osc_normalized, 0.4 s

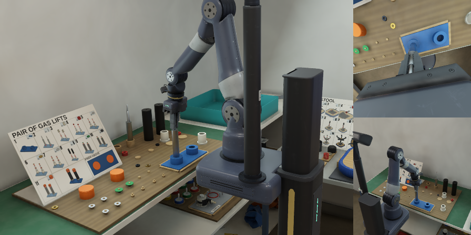R 399 -33 1016, 13 0 -99, 2 -100 0, 11. Base. Camera -616 1249 1589, 58 -75 -31, -80 -60 -6

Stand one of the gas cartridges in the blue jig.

[-0.004, 0.003, -0.132, 0.000, 0.000, 0.000, 0.99, 0.000, 0.000, 0.000]
